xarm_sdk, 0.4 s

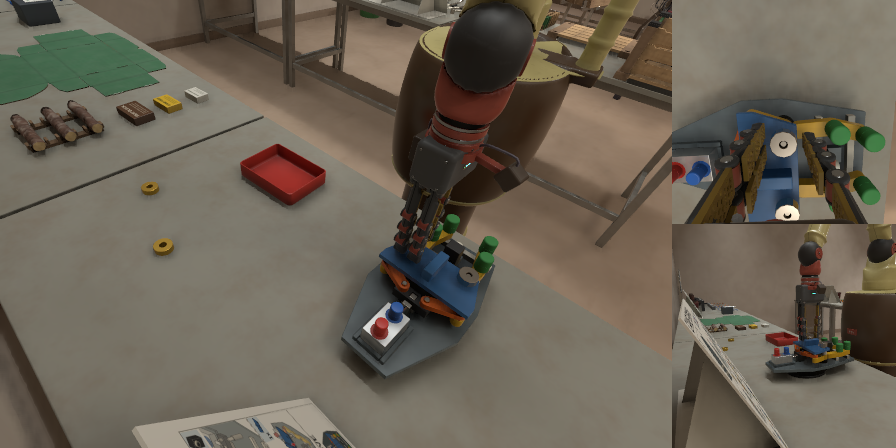R 530 122 116, 0 0 -100, -99 10 0, 41. Base. Camera 927 226 504, -60 -39 -70, -61 79 8
arm.set_servo_cartesian([530.2, 121.5, 115.6, 179.9, 0.0, -95.7])
arm.set_gripper_position(264)
base.move(0.0, 0.0, 0.0)

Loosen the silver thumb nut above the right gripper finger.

arm.set_servo_cartesian([530.2, 121.3, 115.4, 180.0, 0.0, -95.8])
arm.set_gripper_position(110)
